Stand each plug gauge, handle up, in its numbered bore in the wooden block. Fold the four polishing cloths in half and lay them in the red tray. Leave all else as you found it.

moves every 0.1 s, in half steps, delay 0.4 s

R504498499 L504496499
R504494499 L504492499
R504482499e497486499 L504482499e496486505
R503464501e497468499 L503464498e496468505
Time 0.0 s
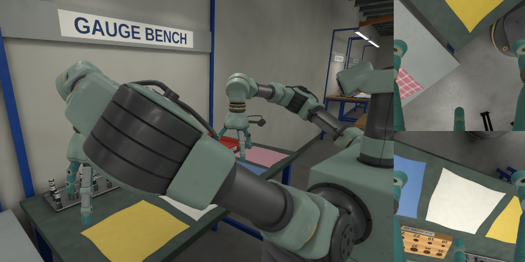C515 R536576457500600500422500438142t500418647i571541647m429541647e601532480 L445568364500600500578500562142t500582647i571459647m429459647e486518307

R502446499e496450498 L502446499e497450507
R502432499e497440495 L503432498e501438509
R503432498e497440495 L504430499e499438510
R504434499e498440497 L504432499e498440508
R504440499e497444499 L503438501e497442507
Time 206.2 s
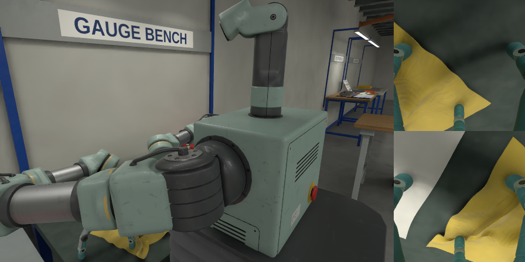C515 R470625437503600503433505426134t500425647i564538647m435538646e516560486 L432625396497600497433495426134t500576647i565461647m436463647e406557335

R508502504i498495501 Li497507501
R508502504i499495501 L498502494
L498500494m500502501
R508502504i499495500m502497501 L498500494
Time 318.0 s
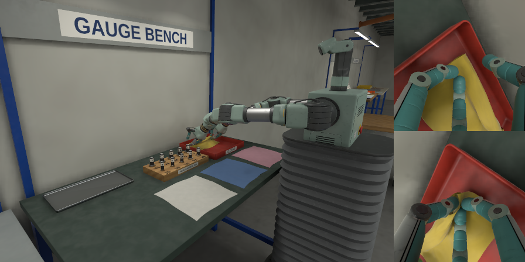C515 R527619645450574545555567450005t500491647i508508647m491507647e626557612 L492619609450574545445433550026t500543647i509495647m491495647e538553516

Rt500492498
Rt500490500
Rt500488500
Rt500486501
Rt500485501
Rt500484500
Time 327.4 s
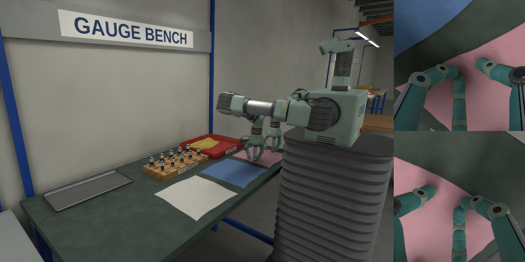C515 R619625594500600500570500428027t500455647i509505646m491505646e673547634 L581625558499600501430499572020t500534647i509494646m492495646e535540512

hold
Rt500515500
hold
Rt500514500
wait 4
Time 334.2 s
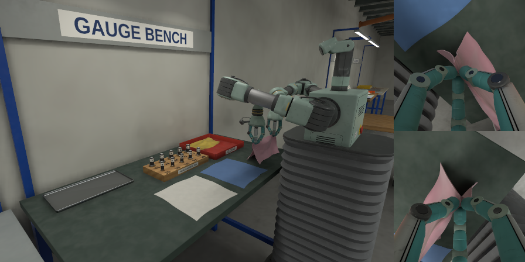C515 R618598595499600500570501428004t500491647i508507647m491506647e675531634 L581598558500600501430499572005t500509647i509493647m491493647e536522508

R482460505506498506500 L484460501506498506500
R485470503505498504500 L488470500506498506500
R489480502505498504500 L491478501
R494488499
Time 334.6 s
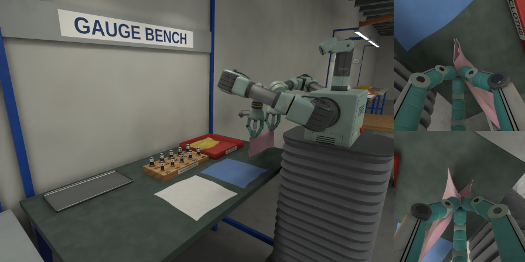C515 R614589596496600505571507430004t500491647i508507647m491506647e675524632 L578589559495600505430493571005t500509647i509493647m491493647e536515505

hold
hold
R501496497
hold
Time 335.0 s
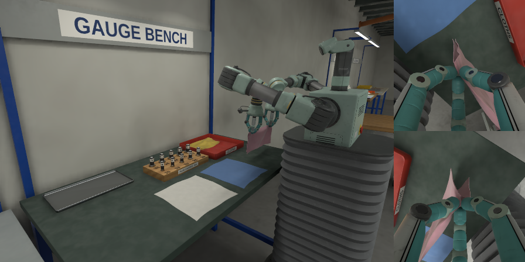C515 R612585597493599507571510430004t500491647i508507647m491506647e674521631 L576585560493599508429489570005t500509647i509493647m491493647e537512502

hold
hold
hold
hold
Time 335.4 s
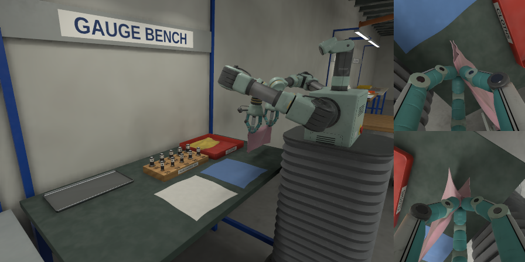C515 R612584597493599508571511431004t500491647i508507647m491506647e674520631 L575584560492599508429489570005t500509647i509493647m491493647e537511502

hold
hold
hold
hold
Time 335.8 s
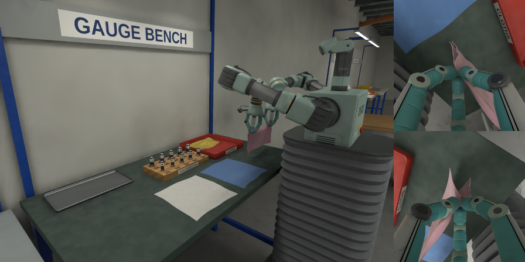C515 R612584597493599508571511431004t500491647i508507647m491506647e674520631 L575584560492599508429489570005t500509647i509493647m491493647e537511502

hold
hold
hold
hold
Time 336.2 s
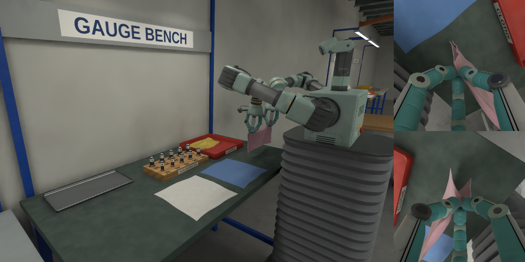C515 R612584597493599508571511431004t500491647i508507647m491506647e674520631 L575584560492599508429489570005t500509647i509493647m491493647e537511502

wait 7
R501498497
R496500498 L496500498
R492502498 L492502498
R480506499 L480506499
R468508499 L468510499501498502500
R452514500501498502500 L454514499
R439518502 L442520500501496502500
R430522503502496503500 L432522499
R426524503 L426526501504496502500
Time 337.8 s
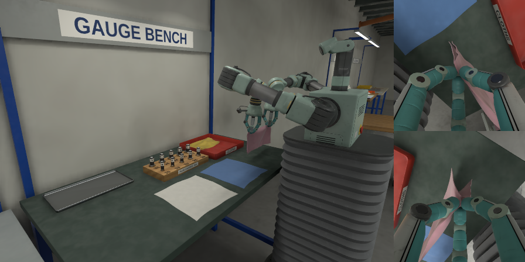C515 R611585597493599508571511431004t500491647i508507647m491506647e673521631 L574585560492599508429489570005t500509647i509493647m491493647e536512502

R424526505 L423526500
R423526503502498503500 L423526500
R422526506502496503500 L425526502502498503500
R425524506 L429526501502496503500
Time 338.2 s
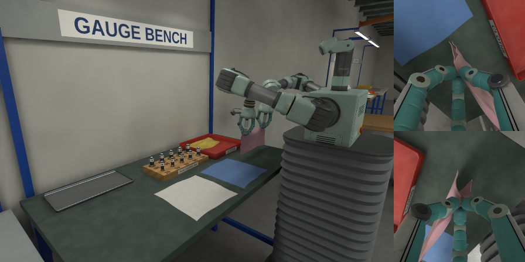C515 R602588598492599508572511431004t500491647i508507647m491506647e665522630 L566588561492599508428488569005t500509647i509492647m491493647e534514498

R434522510 L437522506
R444518513502498503500 L446516512
R452512517 L456510520502500503500
R459508522 L462508523502500503500
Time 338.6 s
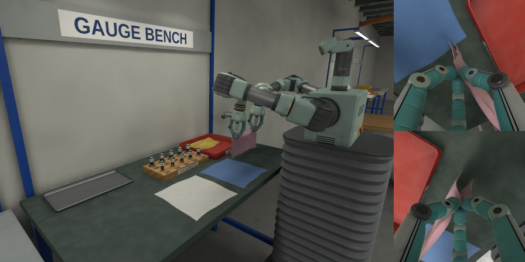C515 R587593599490599509573513433004t500491647i508507647m491506647e655525628 L552593561491599509427487567005t500509647i509493647m491493647e530518493

R464506526504500502500 L467506526e505508518
R465506528 L467506529502500503500e505508518
R467506529505500504500 L467506529504500502500e505510523
R468506531 L467506529504500502500
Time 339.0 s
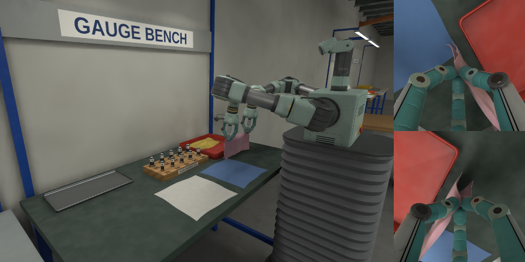C515 R578596601489599509574514434004t500491647i508507647m491506647e648528625 L543596563489599510427485566005t500509647i509492647m491493647e529521492

R468508528503500505500 L470508527504500502500
R470510527 L472510526503500505500
R473512525503500505500 L473512525503500505500
R475512524503500505500 L475512524503500505500
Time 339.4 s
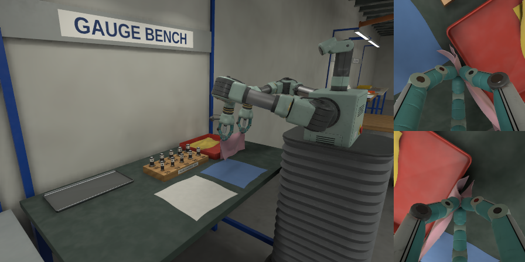C515 R572598606488599511573516434004t500491647i508507647m491506647e644529624 L537598568488599511427484566005t500509647i509492647m491493647e529522494

R477512523506500506500 L477512523505500504500
R477514523 L477514523505500504500
R475516521505500504500 L477516520505500504500
R475516521503500505500 L475516521503500505500
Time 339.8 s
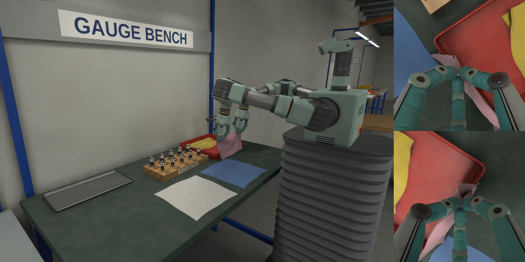C515 R567600611486598512573518434004t500491647i508507647m491506647e642531623 L532600573486598513427481566005t500509647i509492647m491493647e530524497

R475516521503500505500 L477516520504500507500
R478514522503500505500 L477516520
R480514520505500504500 L480516520505498504500
R482516519505500504500 L480514518505498504500
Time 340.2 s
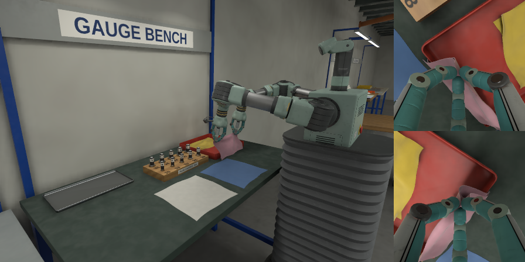C515 R562602615484598515573521435004t500491647i508507647m491506647e640533622 L528602576484598515428478566005t500509647i509492647m491493647e530526499

R480516518 L480514518
R480516518503500505500 L480514518503500505500
R480516518 L480516518
R480516518503500505500 L480516518502500503500
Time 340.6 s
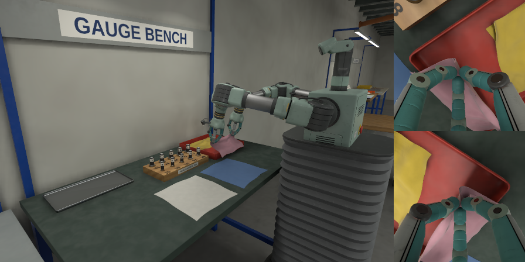C515 R559605618482597516572524435004t500491647i508507647m491506647e638535622 L524605580482597516428476565005t500509647i509492647m491493647e531529501

R480516518 L482516517502500503500
R482514517503500505500 L482516517504500502500
R484512513 L486512512
R489508509 L489508509504500502500
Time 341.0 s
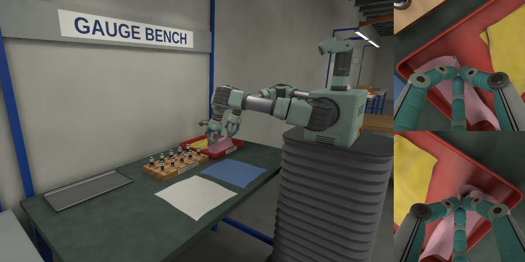C515 R555608621480596518572527436004t500491647i508507647m491506647e636538621 L521608583480596518428473564005t500509647i509492647m491493647e531532504

hold
R498500501
hold
hold
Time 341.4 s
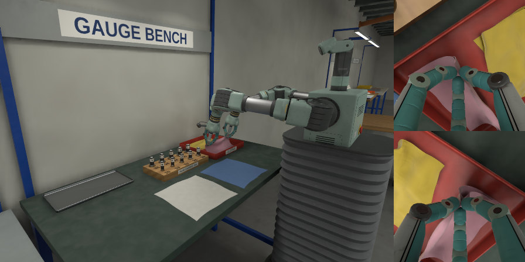C515 R552611624478596519571529436004t500491647i508507647m491506647e634541620 L517611586479596520429471564005t500509647i509492647m491493647e532535506

hold
hold
hold
R504496499
L503496498
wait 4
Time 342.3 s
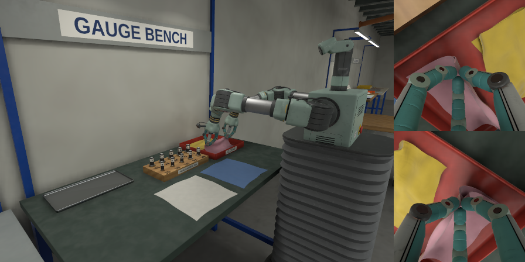C515 R551612625478596519571529436004t500491647i508507647m491506647e633542619 L517612587478595520429470564005t500509647i509492647m491493647e532536506

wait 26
R502500499 L500500500
R500502500 L498502501
R495508503503500501500 L496508505
R493512507 L493512507501500502500
R491516508 L491516508
R491518508501500502500 L488516508
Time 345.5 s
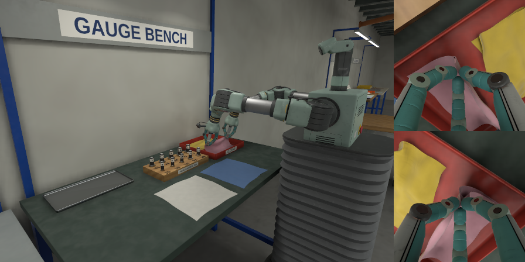C515 R551612625478596520571529436004t500491647i508507647m491506647e634542619 L517612587478595520429470564005t500509647i509492647m491493647e532536506

R491518508 L490516507501500502500
R493518507 L490516507
R494516506501500502500 L494518506
R496516505 L494518506501500502500
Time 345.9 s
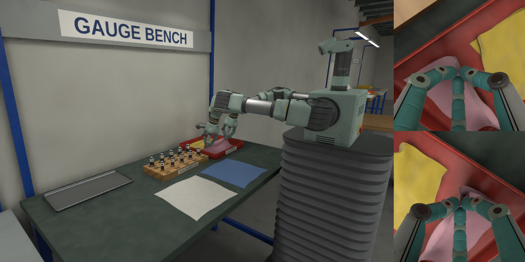C515 R550613626478595520571530436004t500491647i508507647m491506647e632543618 L516613588478595521429470564005t500509647i509492647m491493647e533538508

R496518505 L496518505
R495518503 L496516505
R497514502 L497514502
R498510501 L498510501
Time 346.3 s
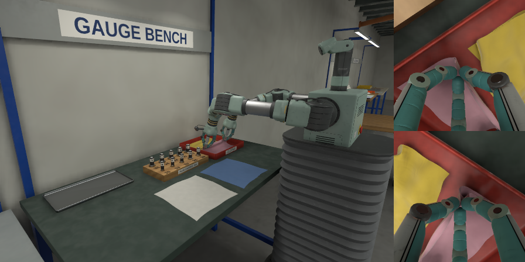C515 R548617628477595521571531436004t500491647i508507647m491506647e631546617 L513617589477595521429469563005t500509647i509492647m491493647e533540509

hold
hold
hold
hold
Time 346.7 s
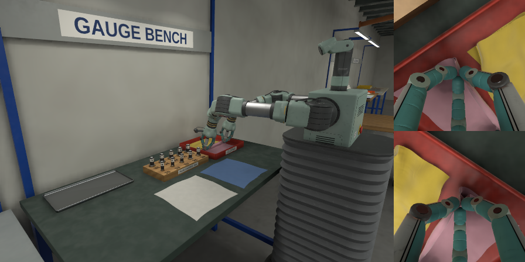C515 R547620629477595521571531437004t500491647i508507647m491506647e630548617 L512620591477595521429469563005t500509647i509492647m491493647e534543510

Lt500508499
hold
Lt500509499
Lt500513501
Lt500514501
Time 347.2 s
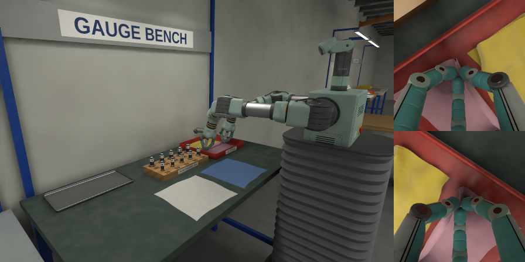C515 R547621629477595521571531437004t500491647i508507647m491506647e630549616 L512621591477595521429469563005t500509647i509493647m491493647e534544511

Lt500515501
Lt500516501
Lt500517500
Lt500516500
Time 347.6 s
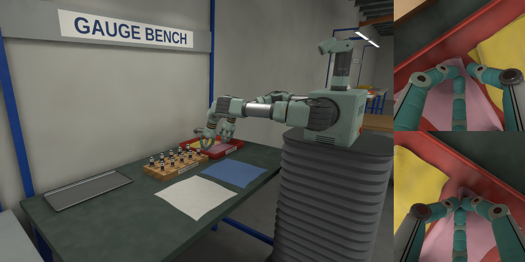C515 R547621629477595521571531437004t500491647i508507647m491506647e630549616 L512621591477595521429469563013t500523646i509495647m491495647e534544511

hold
hold
hold
hold
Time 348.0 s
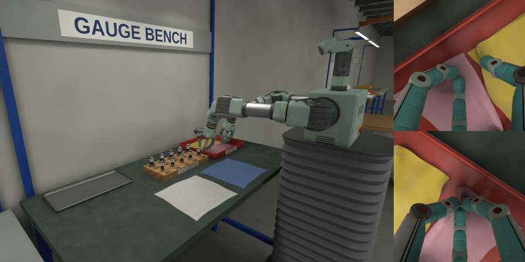C515 R547621629477595521571531437004t500491647i508507647m491506647e630549616 L512621591477595521429469563024t500540647i509495647m491495647e534544511

Rt500492498
hold
Rt500491499
Rt500486502
Rt500485502
Rt500484502
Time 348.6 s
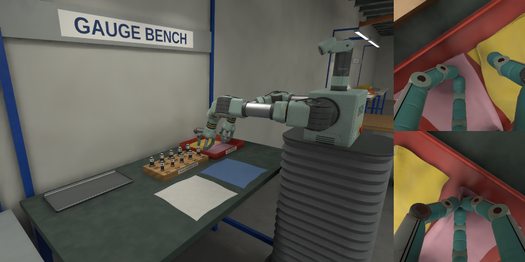C515 R547621629477595521571531437004t500491647i508507647m491506647e630549616 L512621591477595521429469563031t500550647i509495647m491495647e534544511

Rt500485500
Rt500485500
Rt500485499
hold
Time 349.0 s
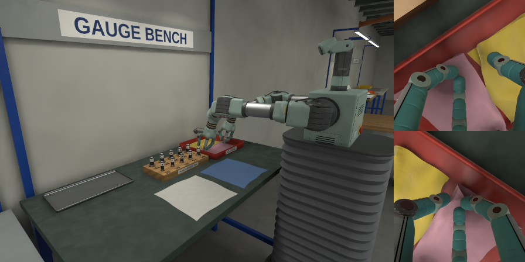C515 R547621629477595521571531437015t500474647i508505647m491505647e630549616 L512621591477595521429469563031t500550647i509495647m491495647e534544511

hold
hold
hold
R502492499 L502494499
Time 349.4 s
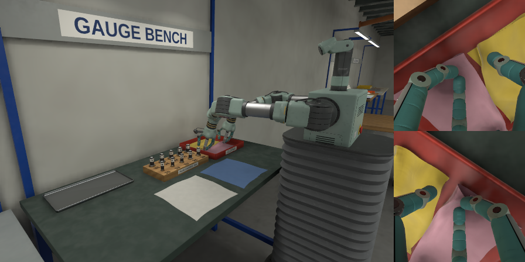C515 R547621629477595521571531437027t500455647i508505647m491505647e630549616 L512621591477595521429469563031t500550647i509495647m491495647e534544511

R500488500 L502488499
R499480503501500502500 L499480498501500502500
R499474503 L499474498
R501468504502500503500 L496470498502500503500
R501468504504500502500 L494468499502500503500
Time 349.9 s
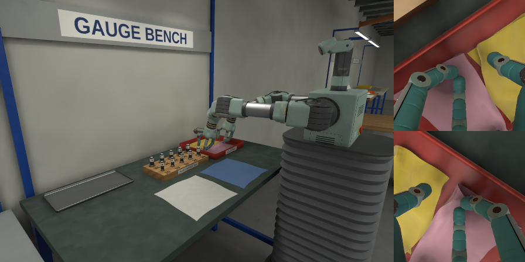C515 R547621629477595521571531437031t500450647i508505647m491505647e630549616 L512621591477595521429469563031t500550647i509495647m491495647e534544511

R502468506505500504500 L494470499503500505500
R502472506505500504500 L496472501505500504500
R502472506503500505500 L497472499505500504500
R502474506503500505500 L497472499505500504500
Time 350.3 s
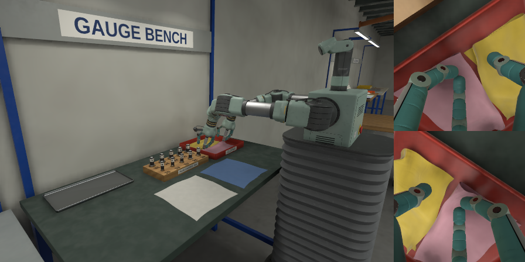C515 R546617630476595522570532437031t500450647i508505647m491505647e630547617 L511617591476595522430467563031t500550647i509495647m491495647e534542510

R501476504503500505500 L497476499503500505500
R502482503 L499482498
hold
R503492501501500502500 L501494497501500502500
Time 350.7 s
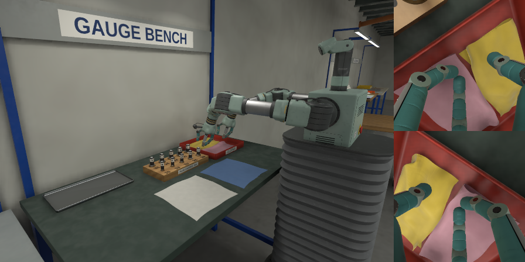C515 R546613631474594524570535437031t500450647i508505647m491505647e631544618 L510613591474594524430465562031t500550647i509495647m491495647e533539509

L502496499
hold
R503498498
hold
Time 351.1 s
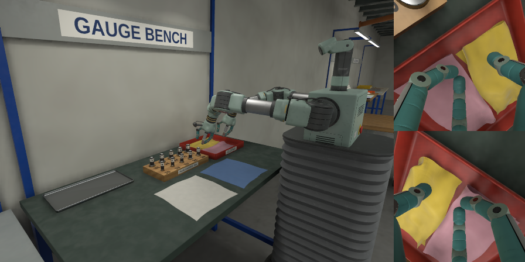C515 R546611632472593525569537438031t500450647i508505647m491505647e632543618 L510611591472593525431463562031t500550647i509495647m491495647e533537508

R503500498 L502498499
R500502500499500498500 L500500500499500498500
R497508502498500497500 L497506502498500497500
R494514506497500495500 L492512505497500495500
R491520508497500495500 L489520509497500495500
R488524510496500493500 L487522513494500494500
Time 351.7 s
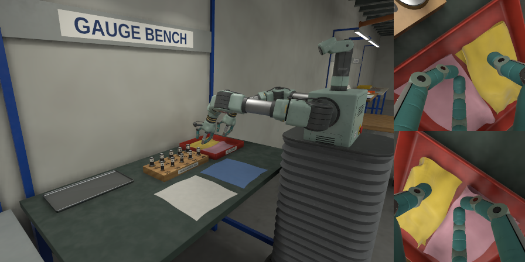C515 R546611632472593525569538438031t500450647i508505647m491505647e633543618 L510611591472593525431462562031t500550647i509495647m491495647e533537508

R486524512494500494500 L487522513494500494500
R489524512494500494500 L487522513494500494500
R492524510495500496500 L491522508497500495500
R494522506498500497500 L494520506498500497500
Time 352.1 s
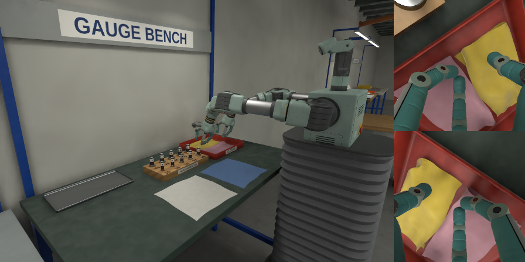C515 R545613633474594524570535437031t500450647i508505647m491505647e630544617 L508613592474594524430465562031t500550647i509495647m491495647e534539510

R497520502499500498500 L497520502
R498520501 L498520501
R500520500 L498520501
R500522500 L500522500500500500500
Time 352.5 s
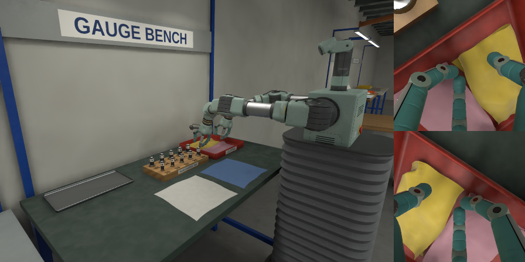C515 R543617635477595520571530436031t500450647i508505647m491505647e626548613 L506617595477595521429469564031t500550647i509495647m491495647e537544516

R501518502 L500518500
R499514503501500502500 L498514501
R498508504 L497506502501500502500
R495502503502500503500 L495502503502500503500
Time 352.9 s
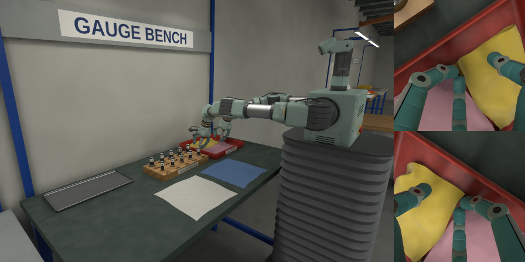C515 R542621636478596520571529436031t500450647i508505647m491505647e623551611 L505620596478595520429470564031t500550647i509495647m491495647e539547518

R495500503504500502500 L495498503503500505500
R493500504504500502500i501500501 L493498504
R493500507504500502500i502500501m500501501 L493498504502500503500
R493498507502500503500i503500501 L492498505502500503500
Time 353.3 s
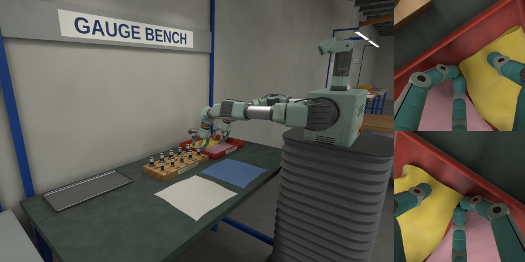C515 R541624637478595520571530436030t500450647i508505646m491505646e622553610 L504624596478595520429470564031t500550647i509495647m491495647e540549519

R496498508503500505500m500501502 L494496506504500502500
R494500506i503501502m499501502 L494496506505500504500
R496500508503500505500 L494496506
R494500506i498501499m497500499 L494496506503500505500
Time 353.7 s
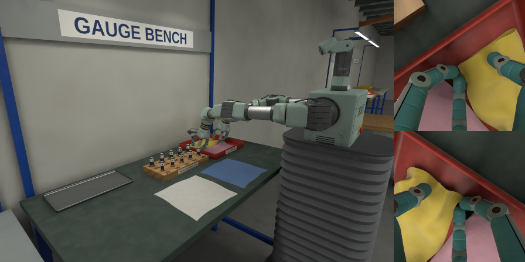C515 R539624638477595522571532437030t500450647i508504646m492505646e621554608 L503624598476595522430468563031t500550647i509495647m491495647e541550520

R494502506504500502500i497501498m495500499 L494496506
R494500506504500502500i496501498m494501500 L494498506502500503500
R496498505m495501500 L493498504502500503500
R498498504502500503500i500501501m497502501 L495496503
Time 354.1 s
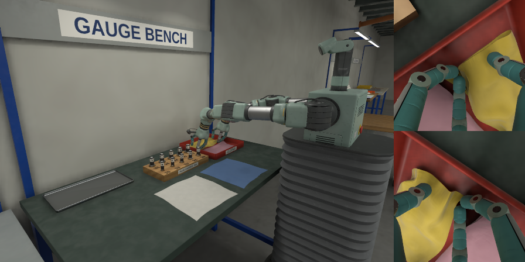C515 R538624640475594523570534437030t500450647i510505647m493505647e620554607 L501624599475594523430466563031t500550647i509495647m491495647e542551521

R498498501502500503500i502500501m499502502 L498496501504500502500
Ri504499502m504501501
R502498499i506499503m508500500
Ri504500502m509500500
